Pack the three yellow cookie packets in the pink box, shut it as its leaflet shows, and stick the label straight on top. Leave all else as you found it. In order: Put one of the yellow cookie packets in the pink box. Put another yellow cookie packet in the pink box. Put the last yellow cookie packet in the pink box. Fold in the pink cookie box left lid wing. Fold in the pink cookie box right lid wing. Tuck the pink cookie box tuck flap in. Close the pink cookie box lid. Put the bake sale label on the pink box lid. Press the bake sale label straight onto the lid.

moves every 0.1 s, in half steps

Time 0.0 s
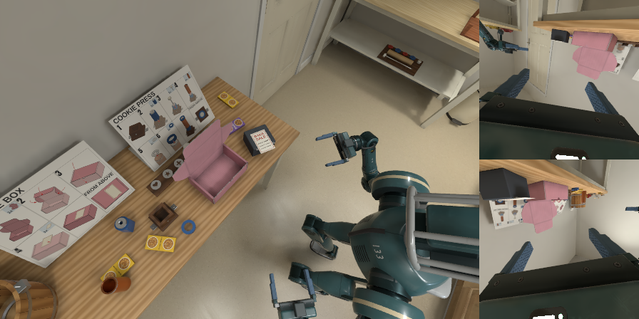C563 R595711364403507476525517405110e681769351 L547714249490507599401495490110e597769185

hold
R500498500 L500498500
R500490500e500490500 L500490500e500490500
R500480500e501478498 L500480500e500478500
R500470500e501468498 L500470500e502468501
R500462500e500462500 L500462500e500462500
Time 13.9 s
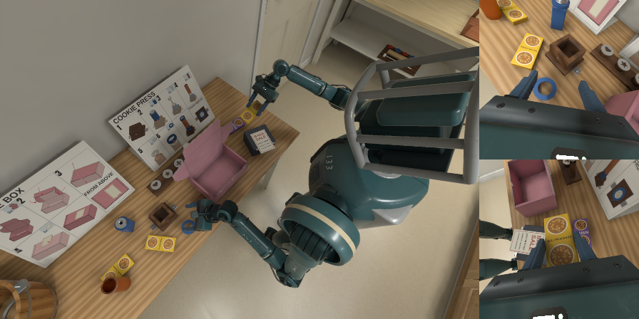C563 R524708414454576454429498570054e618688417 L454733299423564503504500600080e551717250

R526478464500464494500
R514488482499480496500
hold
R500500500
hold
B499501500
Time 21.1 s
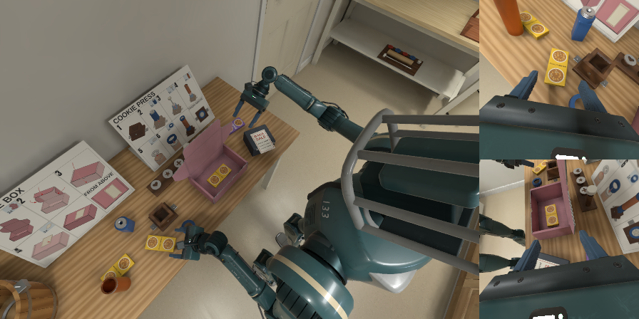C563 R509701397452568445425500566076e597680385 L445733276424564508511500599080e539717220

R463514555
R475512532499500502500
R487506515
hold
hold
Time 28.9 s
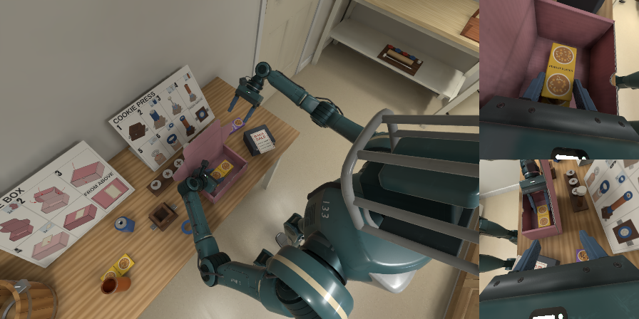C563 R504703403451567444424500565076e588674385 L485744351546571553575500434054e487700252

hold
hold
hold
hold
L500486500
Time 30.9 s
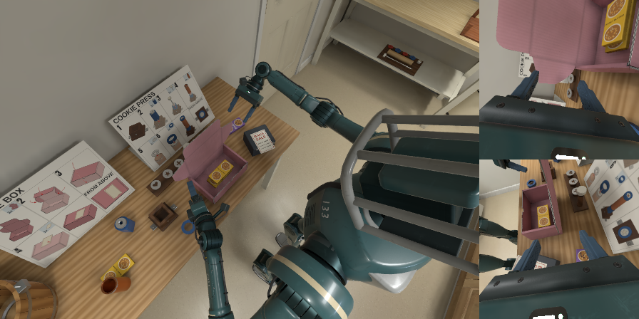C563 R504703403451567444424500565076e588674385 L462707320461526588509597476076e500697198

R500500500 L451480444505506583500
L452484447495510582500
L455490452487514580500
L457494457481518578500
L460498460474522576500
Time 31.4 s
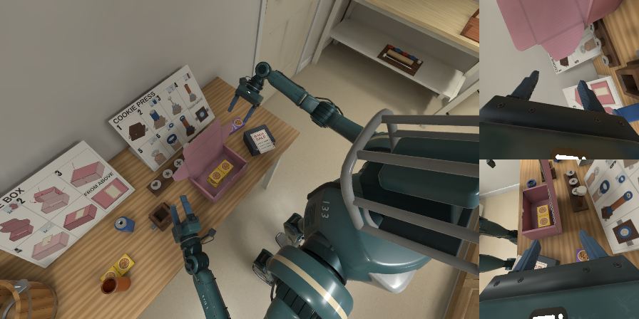C563 R504703403451567444424500565076e588674385 L450704306463502593438574474076e506693189

L463502465465526571500
L464508467458528564500
L464510469455530561500
L463514471450532557500
L464518474447532552500
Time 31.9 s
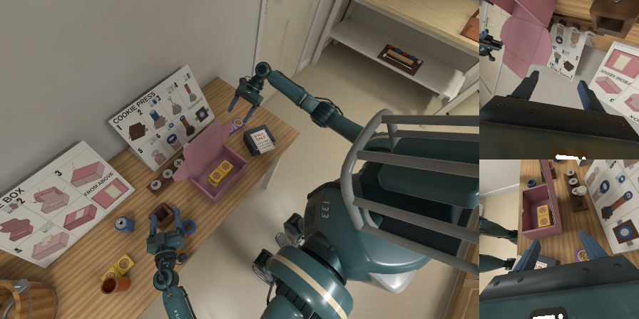C563 R504703403451567444424500565076e588674385 L440707297484523596403515480076e490673185

L465518472444532549500
L464520467441532546500
L461522464440530542500
L459524464437528539500
L457526463434528535500
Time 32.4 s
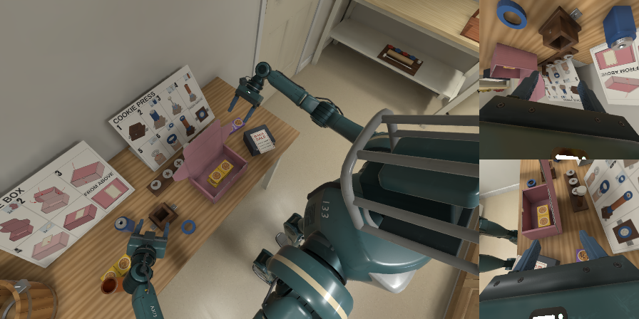C563 R504703403451567444424500565076e588674385 L431712289492566575405473514076e478655189

L453526462430526534500
L450526461426522533500
L446524459424520532500
L444524459424516528500
L445524457421510525500
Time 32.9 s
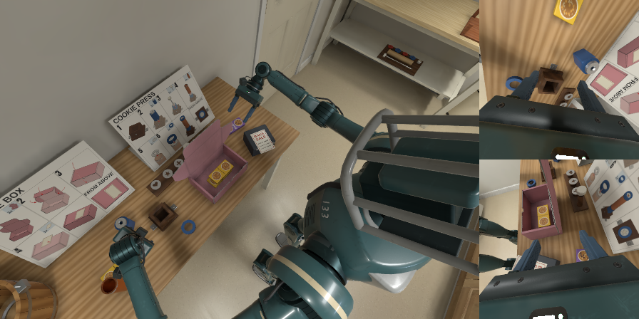C563 R504703403451567444424500565076e588674385 L417719278479595522421470553076e471664203

L445522457419504522500
L446518459419498522500
L453520464427492518500
L466530474443488513500
L480542483460490508500e494512570
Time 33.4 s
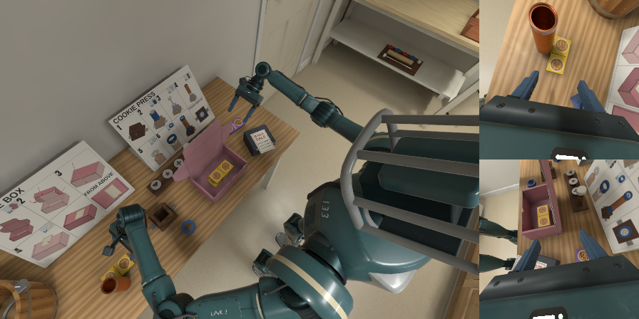C563 R504703403451567444424500565076e588674385 L403724268464584459421496562076e465669228

L492552493480496504500e499508542
L498548499
L502530501
hold
L502502501
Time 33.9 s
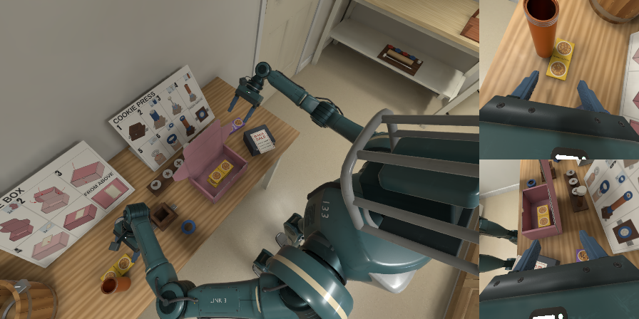C563 R504703403451567444424500565076e588674385 L402732267463579451420500560076e465671234

hold
L497508497500502500504
L489522488500504500500
L482538477500508500500
L476546471500510500500
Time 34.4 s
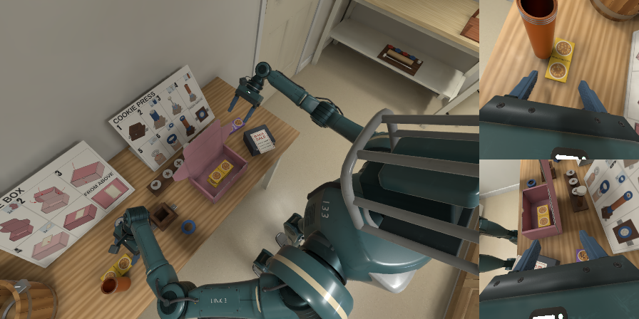C563 R504703403451567444424500565076e588674385 L400736265461579452422500563080e465672233

L476548471500508500500
L482542477500506500500
L487532483
L488528486
L490524491
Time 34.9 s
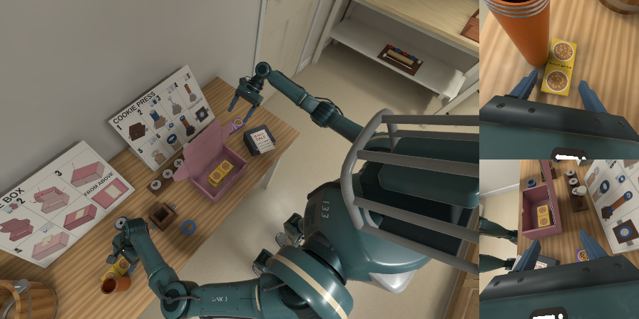C563 R504703403451567444424500565076e588674385 L396747259459579454425501566080e467675234

L495514496
hold
hold
L500498500500500500471
hold
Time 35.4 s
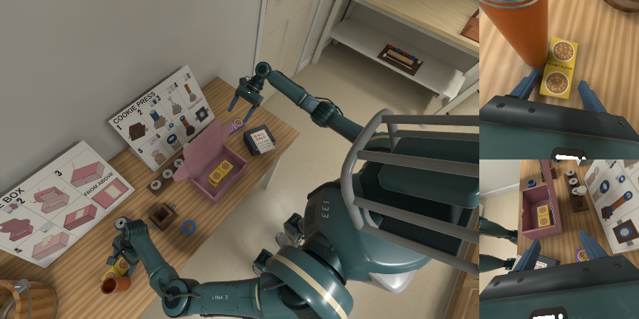C563 R504703403451567444424500565076e588674385 L395748259459579454425501566075e467676235

hold
hold
hold
hold
hold
L499482508500500500495
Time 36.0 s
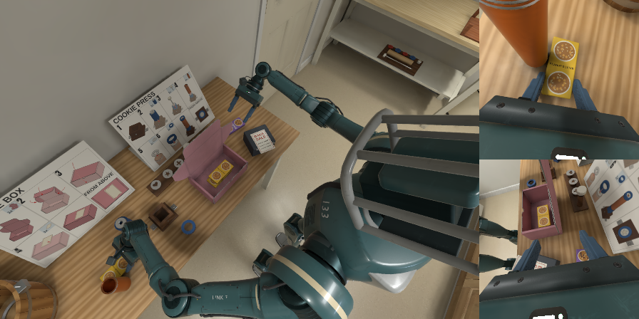C563 R504703403451567444424500565076e588674385 L395748259459579454425501566054e467676235

L501460521
L504438535504502499500
L508428540511504499500
L518432542533506494500
L532448538558510489500
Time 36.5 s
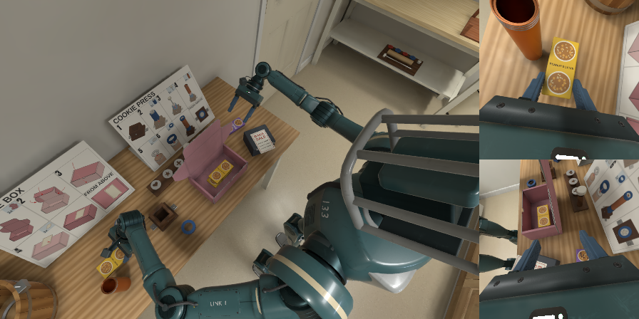C563 R504703403451567444424500565076e588674385 L397734267460584464427494568054e465670229

L542454532574508486500
L548454532579502483500
L548454534578494481500
L547454536578488481500
L546452534578482479500
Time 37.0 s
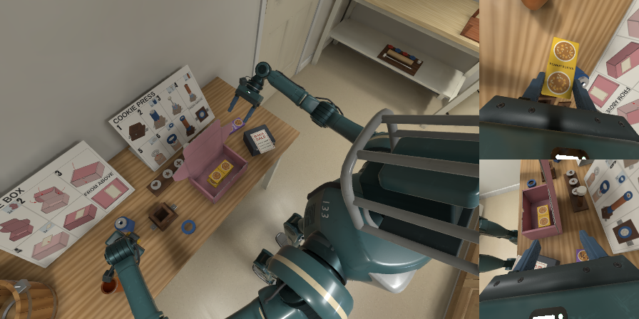C563 R504703403451567444424500565076e588674385 L409722276472592527423462552054e471661202

L545450531577480476500
L541452530573476475500
L537454529567474473500
L531462522559476475500
L522470516547480477500
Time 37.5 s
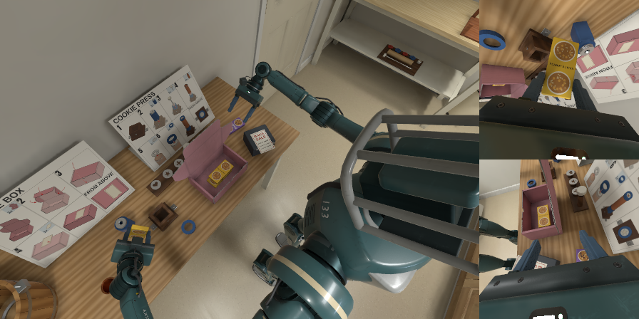C563 R504703403451567444424500565076e588674385 L420710283480565573408462509054e477649188

L518476514540482479500e513490487
L518476516538482481500e510498489
L522480516538482479500e510502489
L520480517536482478500e513510487
L518480514535484477500e519532485
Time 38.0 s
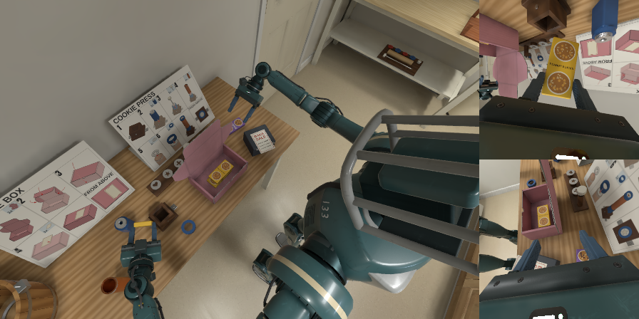C563 R504703403451567444424500565076e588674385 L425704287476541588403482482054e480648185

L522476516539480470500
L527472515548474461500
L530470518553470454500
L532474519553470448500
L531476522548472442500
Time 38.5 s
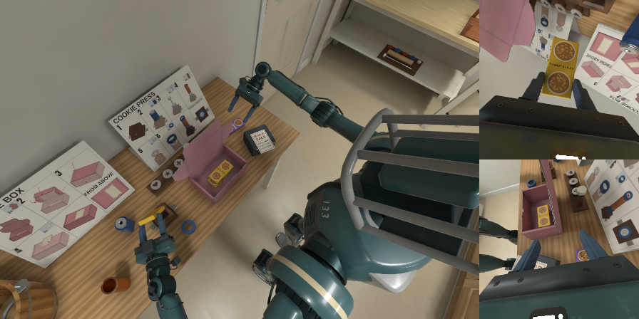C563 R504703403451567444424500565076e588674385 L432697291464514592413529461054e493669181

L531482522545472439500
L534488526537474436500
L535494528532478433500
L536500531523480428500
L538508533516484423500e512544529
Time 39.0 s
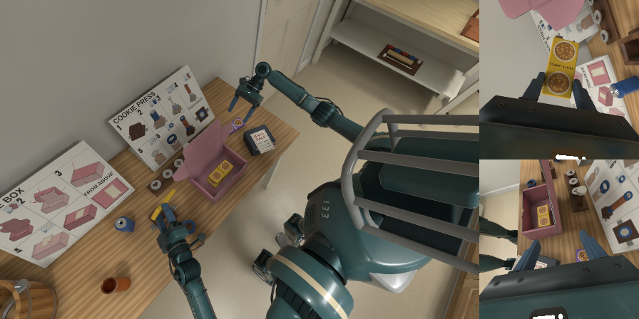C563 R504703403451567444424500565076e588674385 L440694298449511585458583463054e504687185

L538516538508486423500e493534534
L540524540500490422500e473520540
L542528541490494421500e452506545
L543534541483498423500
L542538541476500425500
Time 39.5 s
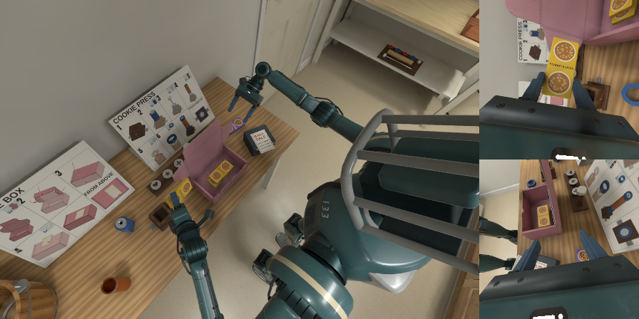C563 R504703403451567444424500565076e588674385 L451700309462547579526588460054e496693197

L540540538469502425500
L539538536467506426500e439498585
L537536535467506426500e452504596
L536532533466506428500e462504599
L535528528468506429500
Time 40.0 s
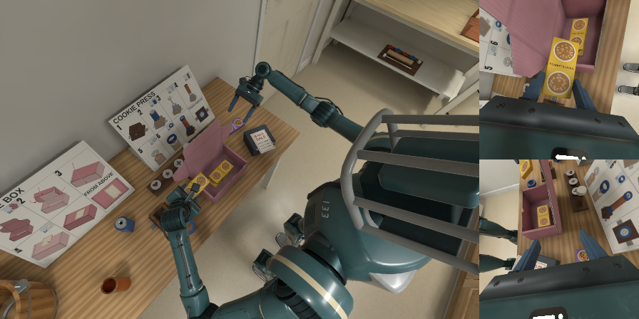C563 R504703403451567444424500565076e588674385 L461710319509579561569539439054e481692219

L530522524472506438500
L524514518477504453500
L515508511486502470500
L507504504496500486500
hold
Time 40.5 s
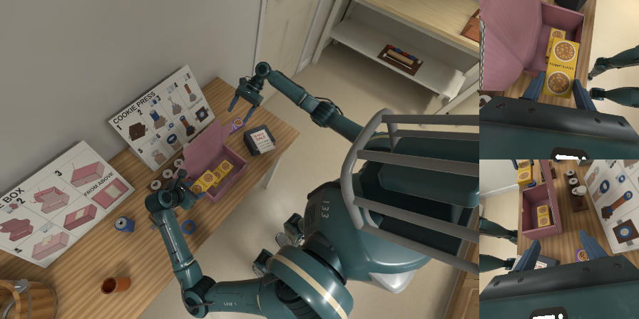C563 R504703403451567444424500565076e588674385 L467714324541579546574500433054e478692234

hold
hold
L510506520
L524514541
L541520563
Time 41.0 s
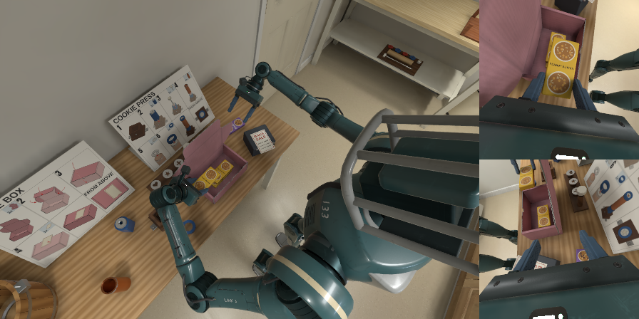C563 R504703403451567444424500565076e588674385 L470716329541579546575500433054e478693237

L548524574500498500500
L553528582
L550532579
L544540567
L533550553
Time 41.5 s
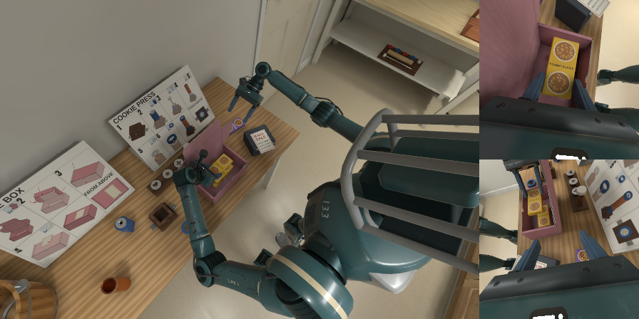C563 R504703403451567444424500565076e588674385 L483725349541579546575500434054e484696252

L518556529
L505556510
L500548500
L501536498
L500532500
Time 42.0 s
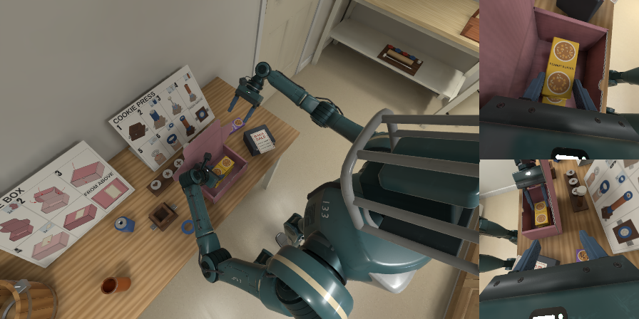C563 R504703403451567444424500565076e588674385 L485737351541579546575500434054e488699255

L498528499
L498518499
L500506500
hold
hold
L500502500498500499518
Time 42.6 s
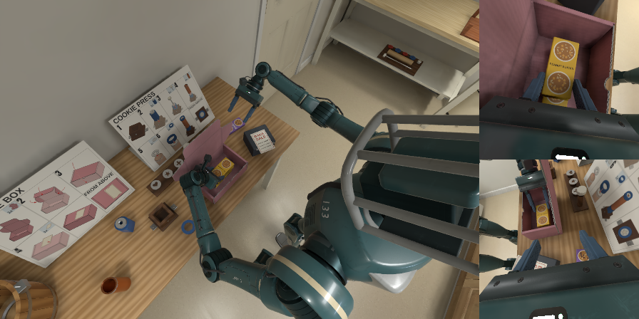C563 R504703403451567444424500565076e588674385 L485740351541579546575500434054e488700255

hold
hold
hold
hold
hold
L500488500
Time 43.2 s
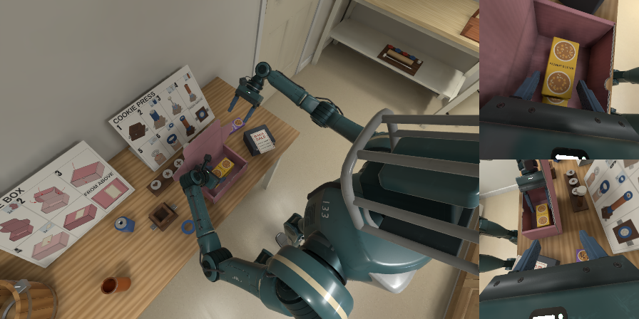C563 R504703403451567444424500565076e588674385 L485740351541579546575500434072e488700255

L500466500
L498440493
L493420481
L479416462
L458426442503500499500
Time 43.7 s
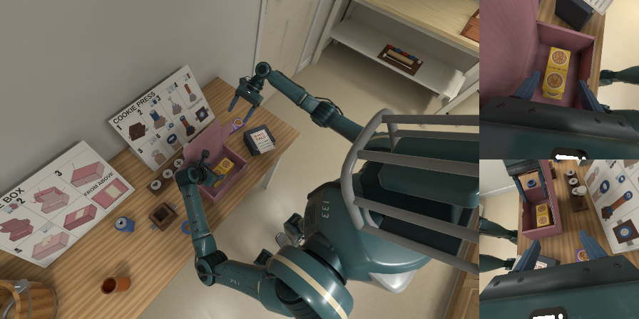C563 R504703403451567444424500565076e588674385 L483725347540579546575500434072e484697252

L439436428503502497500
L428444422503502497500
L425446426506502496500
L423446427506500496500
L420446430506500494500
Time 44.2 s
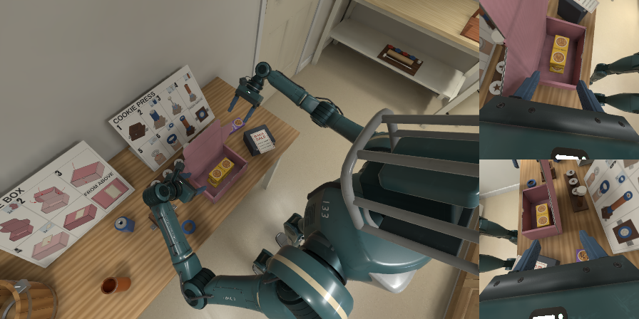C563 R504703403451567444424500565076e588674385 L464709328543576549575500434072e476690238

L418448436509502492500
L414462462509502492500
L408484506509500492500
L419502537509500492500
L444512545508500494500
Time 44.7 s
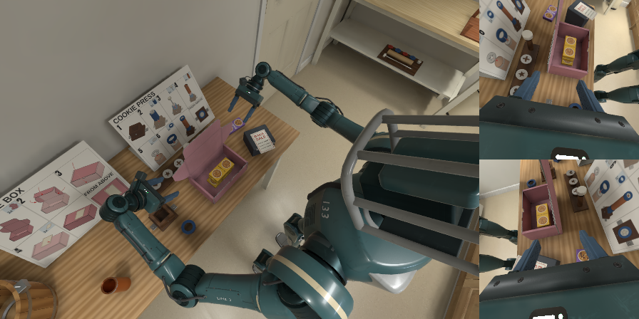C563 R504703403451567444424500565076e588674385 L442702322549568554574500433072e469680243

L469512532
L487508515
hold
hold
hold
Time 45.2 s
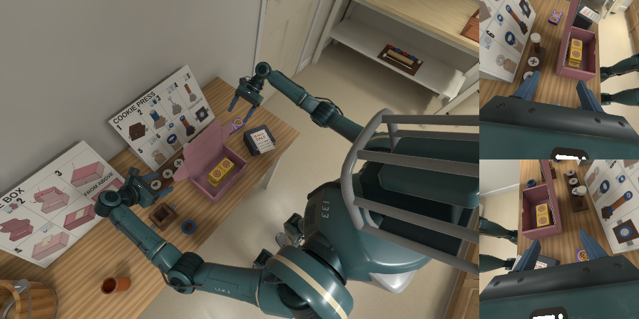C563 R504703403451567444424500565076e588674385 L438703326550567555574500433072e468677249

hold
R492510487500502500460 L511514510500498500460
R481520473500504500460 L521526519
R477528465500504500460 L526536525
R475530467 L525534527500498500500
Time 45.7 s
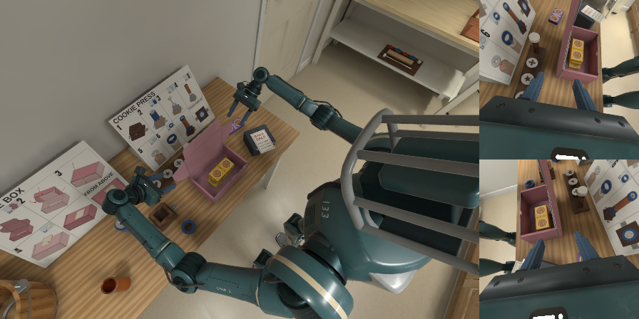C563 R501707398450567445426500567055e588678383 L441708330549567556575500434051e470680250

R476530469 L525534527
R477528474 L523532526
R478528476 L520528523
R483524480 L517524520
R489514488 L509514511
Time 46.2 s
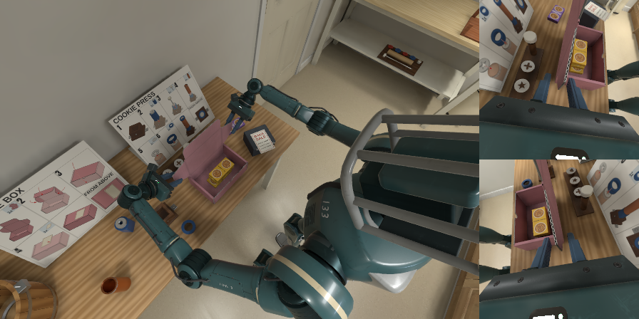C563 R496714391450567445426500567033e585681379 L447716336549567556575500434032e473684252

R497506497500502500500
L502500501
R502500501
R500498500500500500467 L500500500498500499468
R500500500
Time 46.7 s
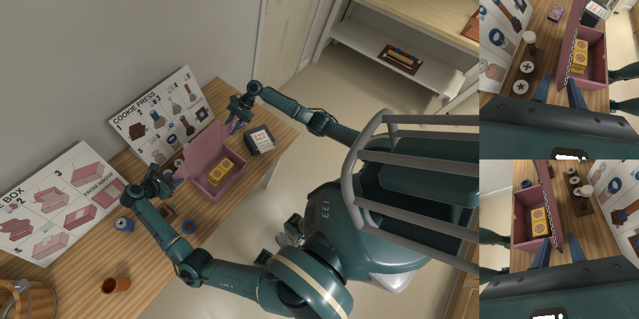C563 R495715391449567445427500568032e585682379 L447716337549567556575500434031e474685253

hold
hold
hold
hold
hold
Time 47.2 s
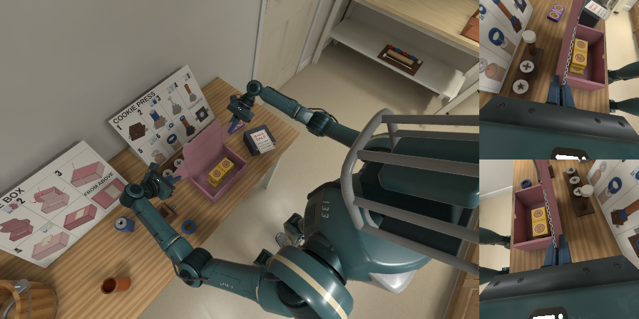C563 R495715391450567445427500568002e585682379 L447716337549567556575500434002e474685253

hold
R500500500500502500500 L501500498500498500500
R504500495500514500500e530516505 L506498494501486498500
R508500488501528498500 L512496489499472497500
R512500483501536498500 L516496488498462499500
R512502483500540500500 L518498491498458499500
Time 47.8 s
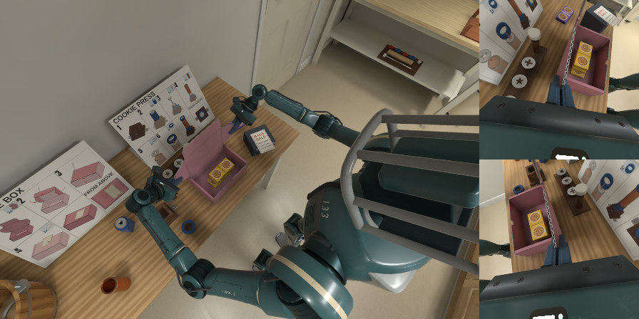C563 R496715389441567454439501580002e595687379 L449716335538567563586500449002e477691244

R510502482501544498500 L519500493500456500500
R508500482501544498500 L519500493500456500500
R506502481501542498500 L520500496498456499500
R504502480501542498500 L520502498498456499500
R500502479501542498500 L519504500498458499500
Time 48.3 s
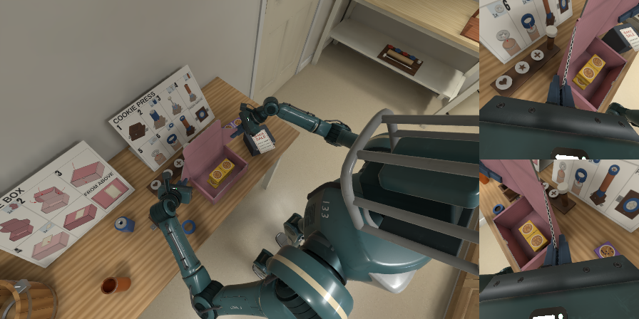C563 R499715385428567481476501597002e608696375 L454716333509567573599500488002e485699230

R500502479500542500500 L520504502498458499500
R499502479500542500500 L522504505498458499500e538530500
R497502478500542500500 L521504507498458499500e543532512
R495502477500542500500 L521504507499458497500e544532520
R492502479500540500500 L520506509499460497500
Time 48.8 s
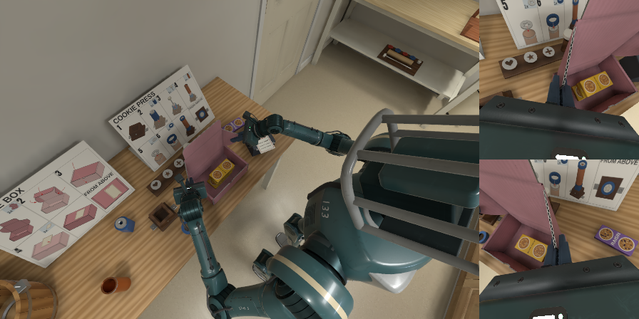C563 R499715380427567513517500599002e610703367 L458715333478567571596500529002e496707229

R490502480500540500500 L520506511499460497500
R490502480500540500500 L519506512499460497500
R488502479499540502500 L518508514499460497500
R488502479499538502500 L520510515500460500500
R486502479501538504500 L520510515502460501500
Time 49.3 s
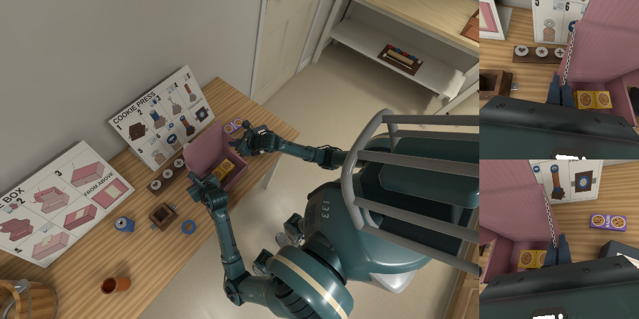C563 R498715376437566541554499584002e600710353 L462715335451566557576501565002e508714240

R488504479502538507500 L521512513506462502500
R492510479508528515500 L518518508512472508500
R499514479516516522500 L520524502518484516500
R506520481522504528500 L520528496524494524500
R508524482526496531500 L517532493524500529500
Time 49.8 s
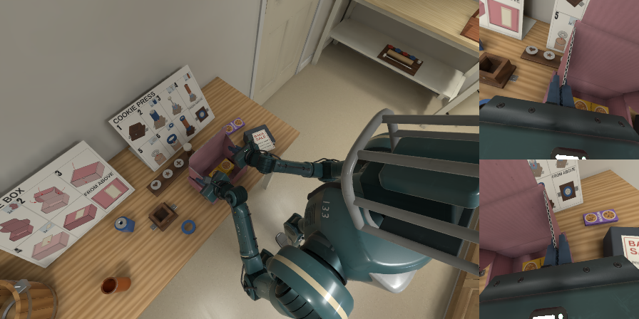C563 R498717372440549563573501568002e602715341 L466717336429549552558498581002e523718239

R509526484528494532500 L515534492526504531500
R507528485526494531500e551510485 L513534492524504531500e544502449
R506526487524494529500e539506489 L511534493522504530500
R504524489520496523500 L510530495517504524500
R501516490510496514500 L508522501508504513500
